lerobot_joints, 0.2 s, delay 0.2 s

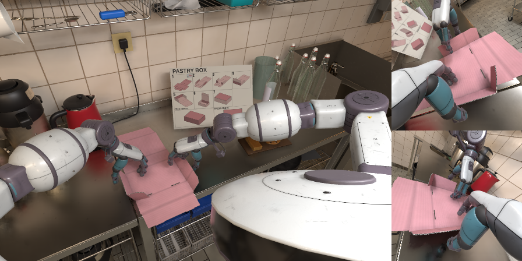R joints 123 54 -110 113 81 -28 6, 693 -93 940, 10 13 -99, 54 83 17, 49, tips 21 11 153, 21 106 155, 8 54 93. L joints 121 41 -104 94 106 -58 -33, 739 120 933, -4 22 -97, -18 96 23, 86, tips 21 -5 153, 30 -112 154, 6 -111 154. Torso joints 441. Base. Camera 75 191 1700, 67 -37 -64, -46 -89 3
{"right_j1.pos": 122.7, "right_j2.pos": 53.7, "right_j3.pos": -110.3, "right_j4.pos": 113.5, "right_j5.pos": 81.5, "right_j6.pos": -28.0, "right_j7.pos": 6.1, "right_grip.pos": 42, "right_thumb_x.pos": 21.2, "right_thumb_y.pos": 10.6, "right_thumb_z.pos": 153.3, "right_index_x.pos": 20.9, "right_index_y.pos": 106.4, "right_index_z.pos": 155.1, "right_middle_x.pos": 8.4, "right_middle_y.pos": 54.3, "right_middle_z.pos": 92.9, "left_j1.pos": 121.1, "left_j2.pos": 41.5, "left_j3.pos": -104.0, "left_j4.pos": 93.6, "left_j5.pos": 105.5, "left_j6.pos": -58.0, "left_j7.pos": -32.8, "left_grip.pos": 72, "left_thumb_x.pos": 21.3, "left_thumb_y.pos": -5.2, "left_thumb_z.pos": 153.4, "left_index_x.pos": 30.2, "left_index_y.pos": -111.7, "left_index_z.pos": 154.1, "left_middle_x.pos": 6.0, "left_middle_y.pos": -111.2, "left_middle_z.pos": 154.2, "t1.pos": 440.9, "forward.pos": 0.0, "left.pos": 0.0, "turn_left.pos": 0.0}

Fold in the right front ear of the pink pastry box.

{"right_j1.pos": 121.3, "right_j2.pos": 55.9, "right_j3.pos": -109.1, "right_j4.pos": 124.5, "right_j5.pos": 65.1, "right_j6.pos": -31.1, "right_j7.pos": 24.0, "right_grip.pos": 41, "right_thumb_x.pos": 21.7, "right_thumb_y.pos": 10.5, "right_thumb_z.pos": 153.2, "right_index_x.pos": 20.8, "right_index_y.pos": 105.8, "right_index_z.pos": 155.1, "right_middle_x.pos": 8.1, "right_middle_y.pos": 54.0, "right_middle_z.pos": 93.3, "left_j1.pos": 121.1, "left_j2.pos": 40.9, "left_j3.pos": -104.8, "left_j4.pos": 93.2, "left_j5.pos": 104.6, "left_j6.pos": -58.4, "left_j7.pos": -32.3, "left_grip.pos": 73, "left_thumb_x.pos": 21.4, "left_thumb_y.pos": -4.4, "left_thumb_z.pos": 153.4, "left_index_x.pos": 28.9, "left_index_y.pos": -111.1, "left_index_z.pos": 155.1, "left_middle_x.pos": 5.7, "left_middle_y.pos": -111.7, "left_middle_z.pos": 154.3, "t1.pos": 441.1, "forward.pos": 0.0, "left.pos": -0.1, "turn_left.pos": 0.0}
